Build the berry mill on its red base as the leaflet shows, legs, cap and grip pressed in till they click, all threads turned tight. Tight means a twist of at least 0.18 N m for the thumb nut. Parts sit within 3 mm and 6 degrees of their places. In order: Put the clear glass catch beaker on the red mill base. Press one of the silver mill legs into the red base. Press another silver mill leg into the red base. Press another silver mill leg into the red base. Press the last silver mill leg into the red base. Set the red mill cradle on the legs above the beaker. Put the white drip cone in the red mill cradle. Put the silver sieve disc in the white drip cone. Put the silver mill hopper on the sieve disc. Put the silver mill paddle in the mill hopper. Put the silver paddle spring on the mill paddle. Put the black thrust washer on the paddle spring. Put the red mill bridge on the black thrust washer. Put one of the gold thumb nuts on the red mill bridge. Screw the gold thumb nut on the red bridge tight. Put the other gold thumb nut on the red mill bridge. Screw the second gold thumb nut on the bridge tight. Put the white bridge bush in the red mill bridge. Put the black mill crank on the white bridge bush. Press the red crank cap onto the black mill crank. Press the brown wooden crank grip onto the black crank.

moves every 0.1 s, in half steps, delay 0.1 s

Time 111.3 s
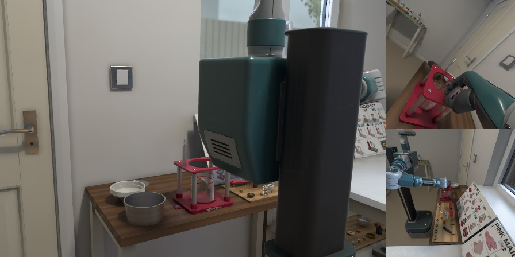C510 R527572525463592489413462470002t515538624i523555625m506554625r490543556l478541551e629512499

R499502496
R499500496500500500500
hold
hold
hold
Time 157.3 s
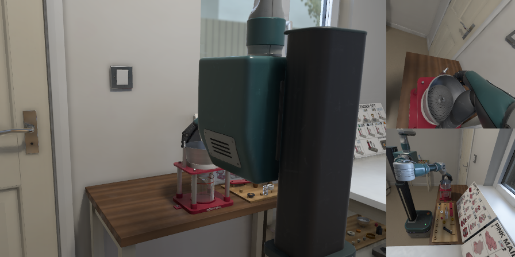C510 R510564516500600496401501515096t516480619i521615619m504611623r488607622l472605602e615504510

R500502498t498508503i499491504m501493502r501497501
Rt499503501i500497502m500498501r500499500
R500500498t500499500i500501500m500501500r500501500
Rt500499499i500501499m500501499r500501499l500502499
Rt500498498i500501498m500502498r500502499l500503498
Rt501498499i500502498m500502498r500503499l500504497
Rt504495497i500505496m500507495r500507496l501504497
Rt498493495i500508494m500510493r500512492l499513489
Rt498495496i500504497m500508494
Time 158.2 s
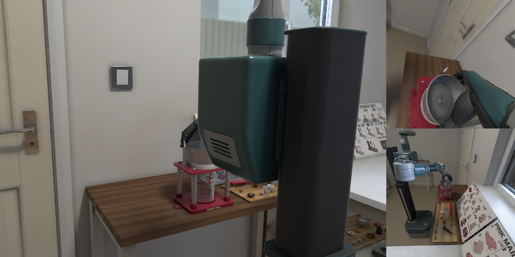C510 R510564516500600496401501515096t517476617i522619616m504616620r487611620l472607600e615504510

Rr500508494
Rr500505496
Rr500503498
hold
hold
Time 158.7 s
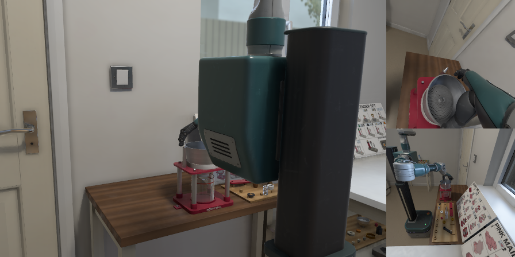C510 R510564516500600496401500515096t515471613i522623613m504623614r487624610l471620589e615504510

R497496496
R497478496
R499454496e505480493
R499434496
R499430496
R498452498
